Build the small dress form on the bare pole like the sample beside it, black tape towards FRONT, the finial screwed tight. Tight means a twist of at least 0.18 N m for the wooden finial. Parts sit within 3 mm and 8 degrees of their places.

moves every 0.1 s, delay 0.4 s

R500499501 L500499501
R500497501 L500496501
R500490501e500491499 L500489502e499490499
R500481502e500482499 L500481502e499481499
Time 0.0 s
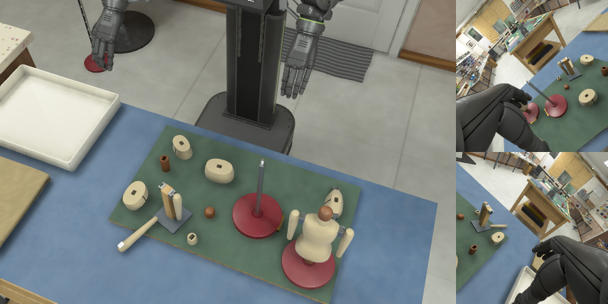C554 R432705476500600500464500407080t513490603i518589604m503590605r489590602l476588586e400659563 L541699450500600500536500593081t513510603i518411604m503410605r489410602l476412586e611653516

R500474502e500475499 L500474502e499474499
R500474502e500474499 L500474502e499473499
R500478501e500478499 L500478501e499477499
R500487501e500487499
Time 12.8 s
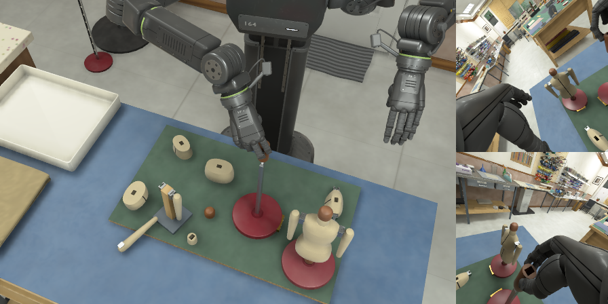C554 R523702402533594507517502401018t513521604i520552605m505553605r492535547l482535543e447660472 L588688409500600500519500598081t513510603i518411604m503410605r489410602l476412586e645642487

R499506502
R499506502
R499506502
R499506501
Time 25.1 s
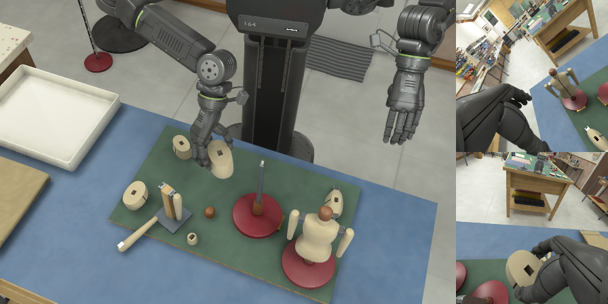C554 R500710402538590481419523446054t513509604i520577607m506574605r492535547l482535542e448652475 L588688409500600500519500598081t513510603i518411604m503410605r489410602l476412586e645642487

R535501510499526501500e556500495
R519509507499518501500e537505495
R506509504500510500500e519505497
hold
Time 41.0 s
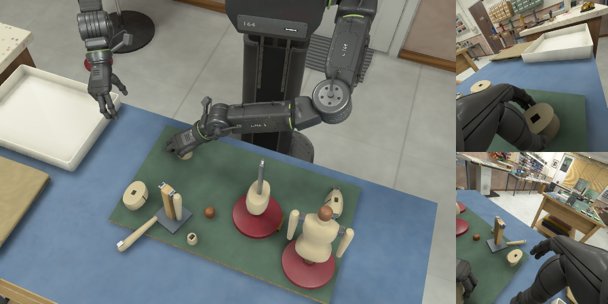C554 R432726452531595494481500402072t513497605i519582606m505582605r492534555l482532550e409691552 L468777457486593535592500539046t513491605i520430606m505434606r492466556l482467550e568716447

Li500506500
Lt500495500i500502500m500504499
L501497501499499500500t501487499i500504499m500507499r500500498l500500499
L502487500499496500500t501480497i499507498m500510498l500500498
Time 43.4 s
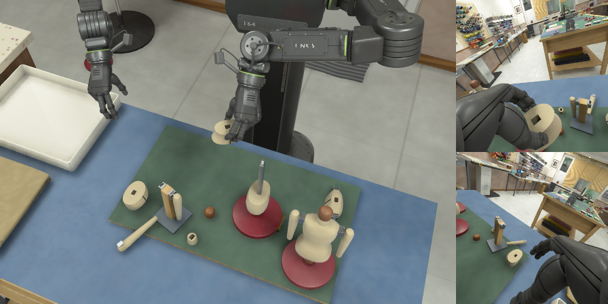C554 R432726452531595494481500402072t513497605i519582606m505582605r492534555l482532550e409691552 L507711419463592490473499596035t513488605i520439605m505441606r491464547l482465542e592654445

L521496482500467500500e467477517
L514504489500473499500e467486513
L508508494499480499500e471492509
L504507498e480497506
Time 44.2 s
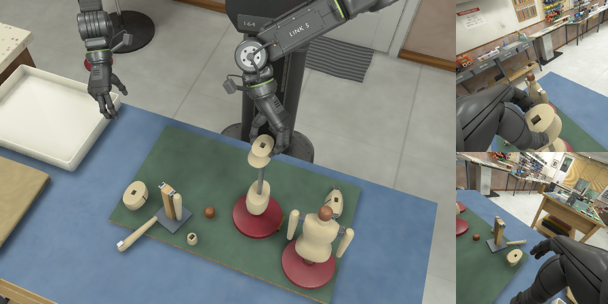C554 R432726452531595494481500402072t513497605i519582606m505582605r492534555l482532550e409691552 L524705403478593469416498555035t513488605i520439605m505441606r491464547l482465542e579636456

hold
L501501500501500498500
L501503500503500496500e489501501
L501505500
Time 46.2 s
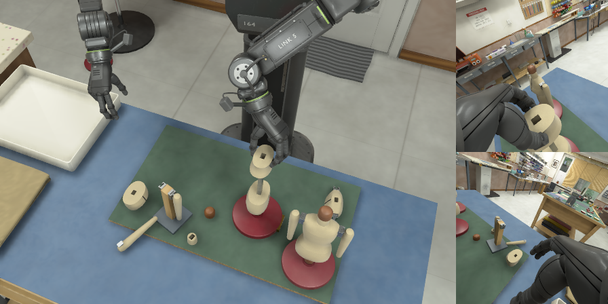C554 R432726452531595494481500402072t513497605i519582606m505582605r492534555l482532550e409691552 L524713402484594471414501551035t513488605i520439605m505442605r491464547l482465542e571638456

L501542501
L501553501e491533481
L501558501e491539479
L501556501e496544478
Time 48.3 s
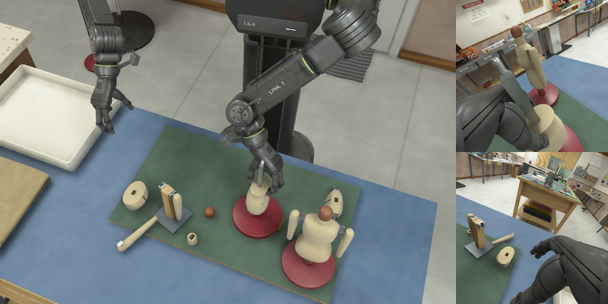C554 R432734445532594488447507415075t513496605i519583606m505583605r492534555l482532550e407685542 L524744402484594471413501550041t513491605i520437606m506439605r491464547l482465542e567658445

R506535468501532495500e518506439 L555460520501530500500r500501504e591472518
R506534471500531495500e520510445 L560461521501531500500r500501503e604486526
R506532476500529495500 L562463522501530500500e615507533
R507529483499523497500 L563463521501530499500r500500501l501500501e618529542
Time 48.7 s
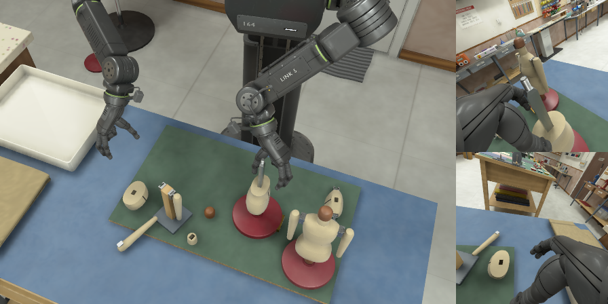C554 R433747432531593479420514442075t513496605i519583606m505583605r492534555l482532550e408680521 L529736405481594474421501562058t513497605i520426606m506426605r491465551l482467546e577650447

R507524488499515498500 L563463521501530499500e613549552
R505515494499508499500 L563464520500530499500e601562562
L562465520500530500500e583570567
R500501500500501500500 L558467518500531500500e559565563
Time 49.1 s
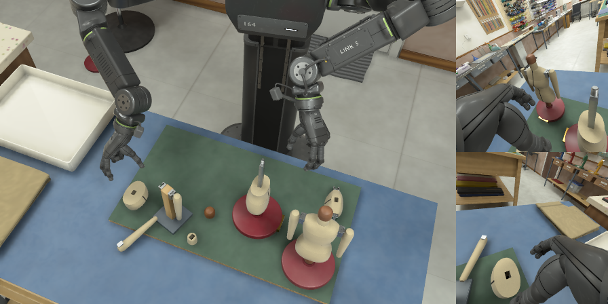C554 R435761420528591468405522479075t513496605i519583606m505583605r492534555l482532550e416684499 L551720413472595484452500588058t513496605i520426606m506426605r492466555l482467549e623646459

L551470516500531499500
L536479511500526499500
L521488506500520499500
L509494503500512500500
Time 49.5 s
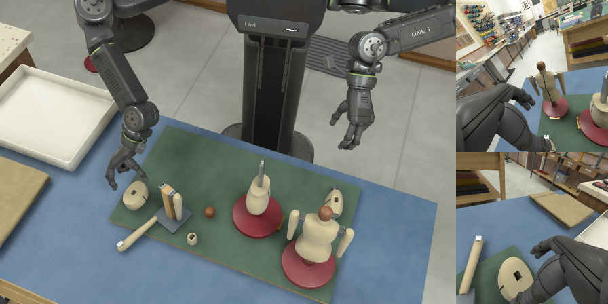C554 R437766418525590465403523488075t513496605i519583606m505583605r492534555l482532550e418686495 L570709419469595494482500598058t513496605i520426606m506426605r492466555l482467550e649662475

hold
hold
hold
hold
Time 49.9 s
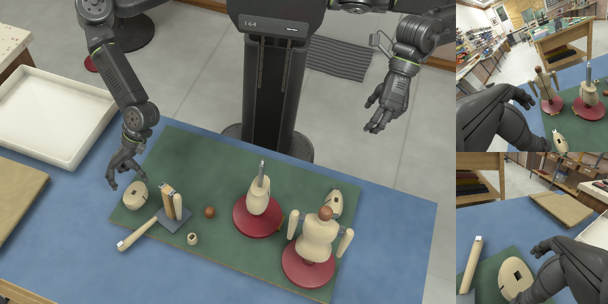C554 R437766418525590465403523489075t513496605i519583606m505583605r492534555l482532550e418686495 L584701423469595504514501599058t513496605i520426606m506426605r492466555l482467550e659677490

L500500501
R500499501
L499500501
R501498501 L499501501
hold
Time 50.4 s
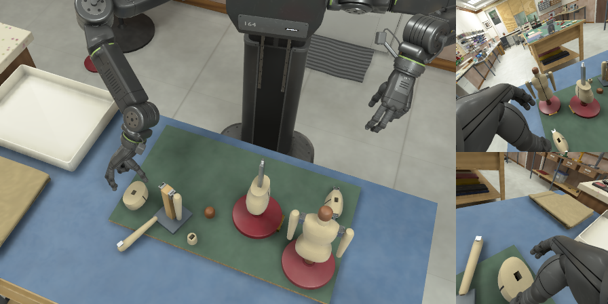C554 R437766417525590465403523489075t513496605i519583606m505583605r492534555l482532550e418686495 L584701423469595505519501598058t513496605i520426606m506426605r492466555l482467550e660678491

L499500501
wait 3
R502506499
R503512496
R505518494
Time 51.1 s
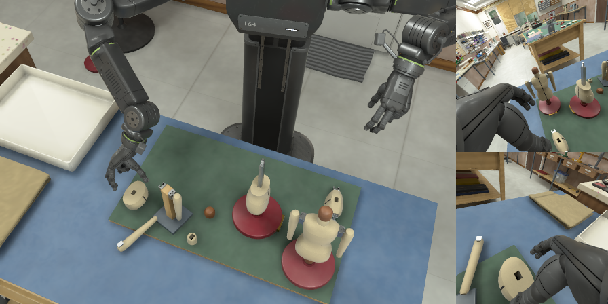C554 R437766417525590465403523489075t513496605i519583606m505583605r492534555l482532550e418686495 L584701423469595505519501598058t513496605i520426606m506426605r492466555l482467550e660678491

R505520493
R505518494
R504515496
R503509498
hold
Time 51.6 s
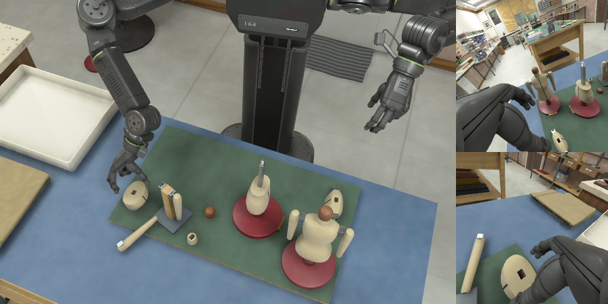C554 R438769416525590465403523488075t513496605i519583606m505583605r492534555l482532550e419688492 L584701423469595505519501598058t513496605i520426606m506426605r492466555l482467550e660678491

hold
R500500501
hold
hold
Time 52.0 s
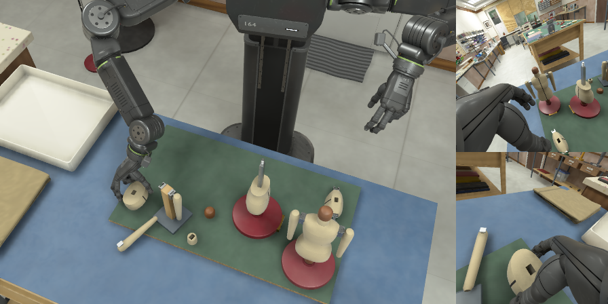C554 R439775414525590465403523489075t513496605i519583606m505583605r492534555l482532550e422691489 L584701423469595505519501598058t513496605i520426606m506426605r492466555l482467550e660678491

hold
Rt500505500i500496500m500495500
hold
Rt500504500m500495500
Rt500504500i501497500m500495500
Rt500504500i501497500m500495500
Rt500504500i500497500m500495500
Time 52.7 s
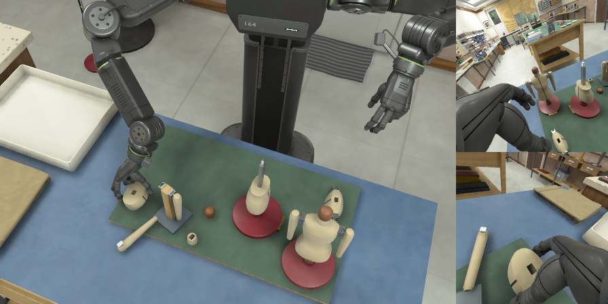C554 R439776414525590465403523489072t513497605i519582606m505582605r492534555l482532550e422691489 L584701423469595505519501598058t513496605i520426606m506426605r492466555l482467550e660678491

Rt500504500i500497500m500495500
Rt500504500i500497500m500495500
Rt499500500i500501500m500499500
Rt500507500i500498500m500497499l500501499
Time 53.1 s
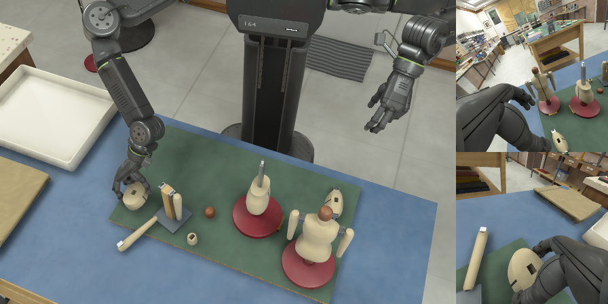C554 R439776414525590465403523489060t513503605i520577606m505575605r492534555l482532550e422691489 L584701423469595505519501598058t513496605i520426606m506426605r492466555l482467550e660678491

Rt500515500i499495500m500494499r500500498l500500498
Rt501520498i499492500m500491498l501500498
Rr500500497l501500498
Rt501518498i499491500m500489498l501500498
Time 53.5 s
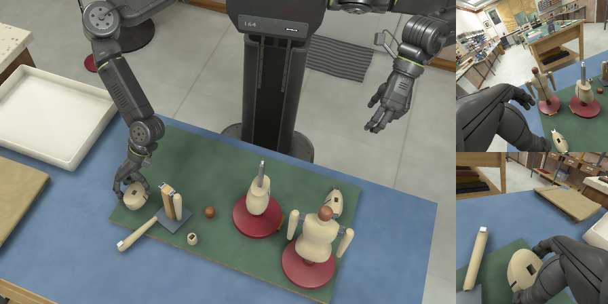C554 R439776414525590465403523489057t513504605i520576606m505572605r492534555l482533550e422691489 L584701423469595505519501598058t513496605i520426606m506426605r492466555l482467550e660678491

Ri499490500r500500498l500500498
Rr500500498l500500498
Rr499500498l500500498
hold
R501493501i500491500r500500498l500501498
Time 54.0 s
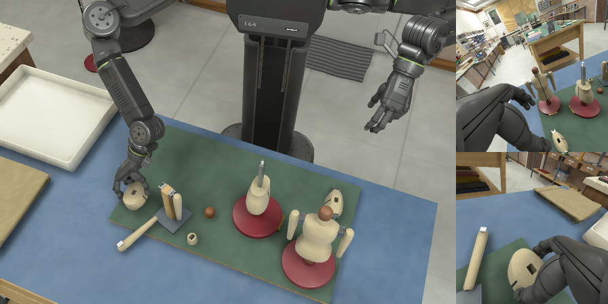C554 R439776414525590465403523489054t513507605i520575606m505572605r492533552l483533546e422691489 L584701423469595505519501598058t513496605i520426606m506426605r492466555l482467550e660678491

R502482501
R508466504
R517452509r500501499l500501499
R528444514e496472506
R538442517e498471504
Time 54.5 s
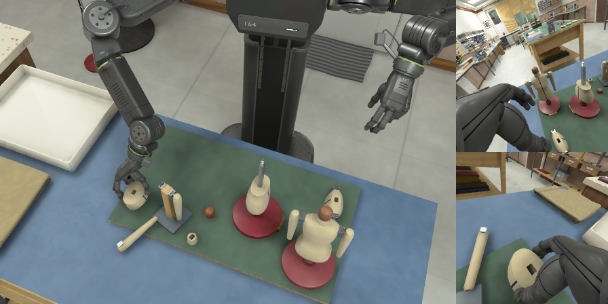C554 R440773414525590465403523489054t513507605i520575606m506572605r492533549l482533544e422690489 L584701423469595505519501598058t513496605i520426606m506426605r492466555l482467550e660678491

R544443518e506461496
R548444518500499500500r499501499l500501500e514452490
R550445517e522444486
R551447516e532436485
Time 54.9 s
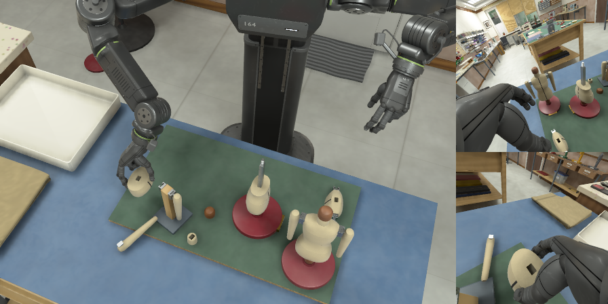C554 R448756418525590465403523489054t513507605i520575606m506572605r492534548l482534543e420681492 L584701423469595505519501598058t513496605i520426606m506426605r492466555l482467550e660678491

R553448513e541435485
R554449508e548436487
R556451503e554441489
R558453497e558449490
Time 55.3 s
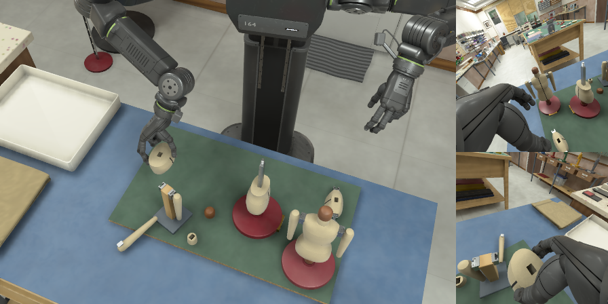C554 R463739422525590464403522488054t513507605i520575606m506572605r491535547l482535543e423669490 L584701423469595505519501598058t513496605i520426606m506426605r492466555l482467550e660678490

R559456490e560459490
R560460482e564466491
R560465475499500499500e563478488
R559469469e558492483
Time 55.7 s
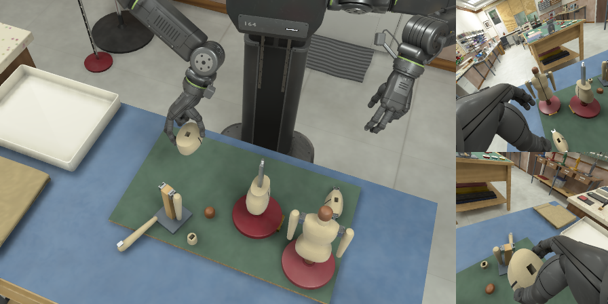C554 R484720424525590465403522488054t513507605i520575606m506572605r491535547l482535543e444643484 L584701423469595505519501598058t513496605i520426606m506426605r492466555l482467550e660678490

R557475465e553505479
R554481462499499499500e550516476
R545491467e539524476
R531503476e524528478
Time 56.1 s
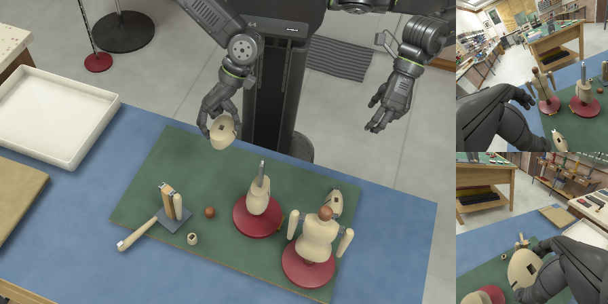C554 R505707416525590465403522488054t513507605i520575606m506572605r491535547l482535543e465634480 L584701423469595505519501598058t513496605i520426606m506426605r492466555l482467550e659678490

R516509487e511524483 L499499502
hold
R500503500
hold
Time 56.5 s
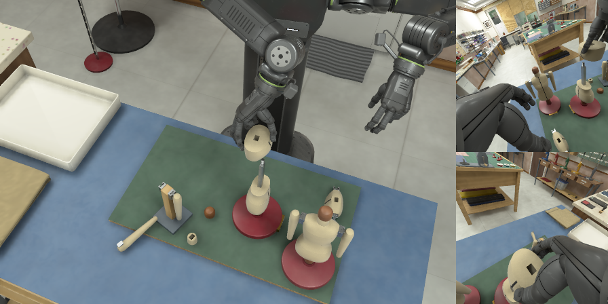C554 R521703405525590465403522488054t513507605i520575606m506572605r491535547l482535543e478638474 L584701423469595505519501598058t513496605i520426606m506426605r492466555l482467550e659678490

hold
hold
hold
hold
